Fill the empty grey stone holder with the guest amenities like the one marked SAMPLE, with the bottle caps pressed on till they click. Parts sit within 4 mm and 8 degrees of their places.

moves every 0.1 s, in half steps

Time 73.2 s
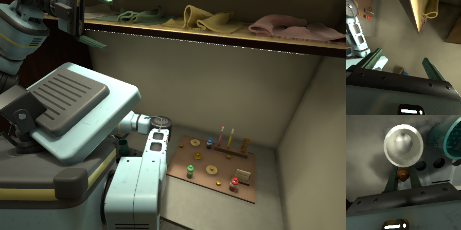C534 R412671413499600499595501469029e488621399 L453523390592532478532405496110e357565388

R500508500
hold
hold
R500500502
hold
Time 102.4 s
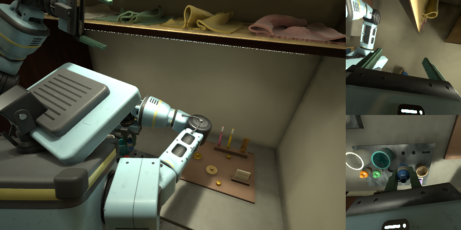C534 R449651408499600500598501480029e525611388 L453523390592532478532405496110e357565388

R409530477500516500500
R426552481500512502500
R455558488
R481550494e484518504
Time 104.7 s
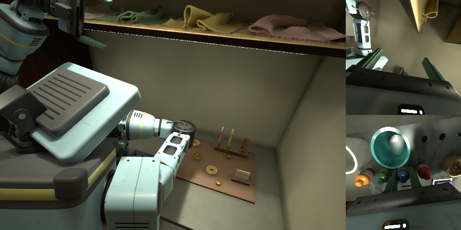C534 R435671404499600499596501473029e512622393 L453523390592532478532405496110e357565388

hold
hold
R500502500500500500510
R500502500500500500507
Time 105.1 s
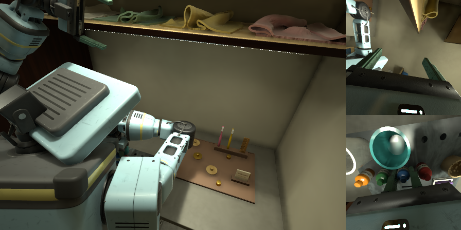C534 R435672404499600500596501473038e512622393 L453523390592532478532405496110e357565388

hold
hold
R500498500
R500484500
R500468500
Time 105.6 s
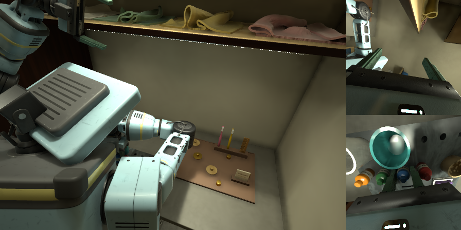C534 R436671404499600499596501473036e512622393 L453523390592532478532405496110e357565388

R500450500
R506438497
R535440492
R569452485500502500500e564470473
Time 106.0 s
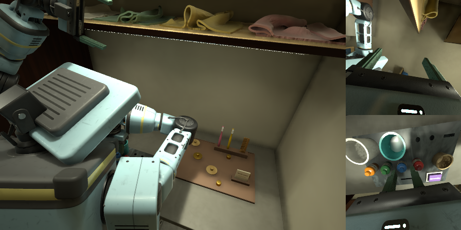C534 R438659403499600500596501473036e514616393 L453523390592532478532405496110e357565388

R594468478e588478455
R604482475e595488442
R606488475498502500500
R606492473498504498500
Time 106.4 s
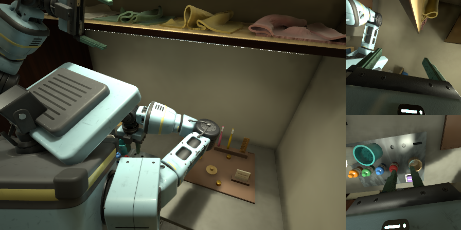C534 R460654399498600500596501472036e534613381 L453523390592532478532405496110e357565388

R606494473500504498500
R606498473
R606498475500504500500
R606498475
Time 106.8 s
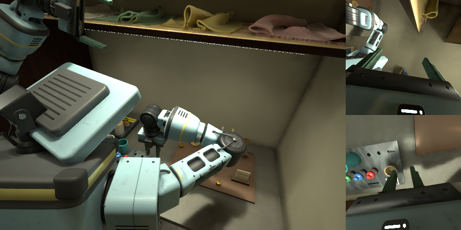C534 R480653394499600500595501470036e552612361 L453523390592532478532405496110e357565388

R606500475500504498500
R604500475
R604502475500504500500
R606504475500504500500
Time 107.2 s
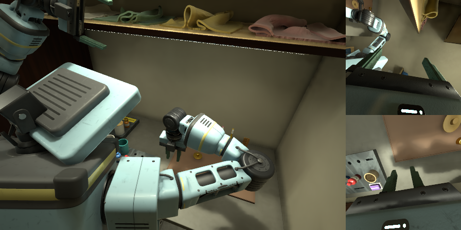C534 R506653388499600501594501467036e562609336 L453523390592532478532405496110e357565388

R606506475
R606510475500504498500
R604514475
R604520475500502500500e498490418
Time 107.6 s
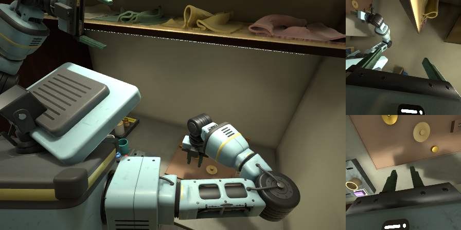C534 R528655382500600501593500464036e564605314 L453523390592532478532405496110e357565388

R602528478500502500500
R598536478
R586552479500502498500
R571562483
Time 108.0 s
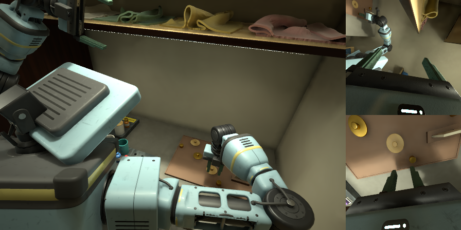C534 R549663378500600501593501463036e563603301 L453523390592532478532405496110e357565388

R543556490
R520542496
R504522500
hold
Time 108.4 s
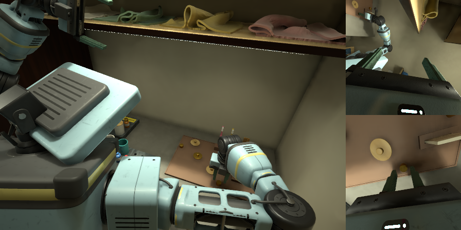C534 R556672376500600501593500463036e563603300 L453523390592532478532405496110e357565388

hold
R500508498
R500518498
R500524500
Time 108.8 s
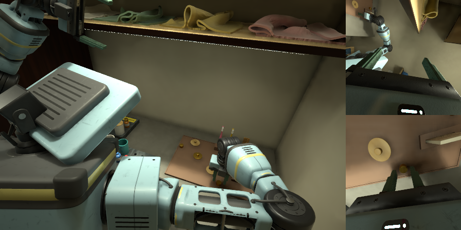C534 R555675376501600501593500463036e563603301 L453523390592532478532405496110e357565388

R500524500e501510506
R500522500
R500518500
hold
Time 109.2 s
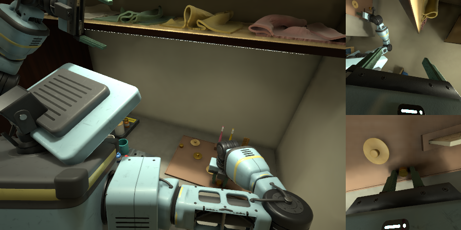C534 R556679376501600501593500463036e563604301 L453523390592532478532405496110e357565388

hold
hold
R500500502500502500472
hold
R500500500500500500500
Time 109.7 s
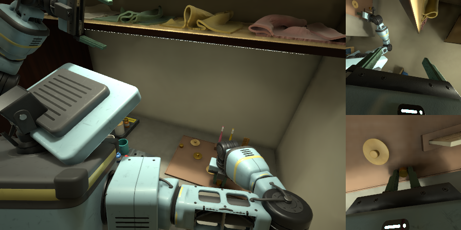C534 R556679376501600501593500462026e563604302 L453523390592532478532405496110e357565388

hold
hold
hold
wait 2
R500488500
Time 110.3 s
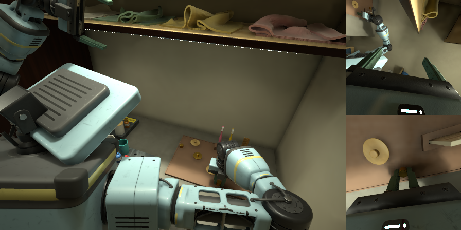C534 R556679376501600501593500462022e563604302 L453523390592532478532405496110e357565388

R498474500
R492452503
R481436506
R457426512
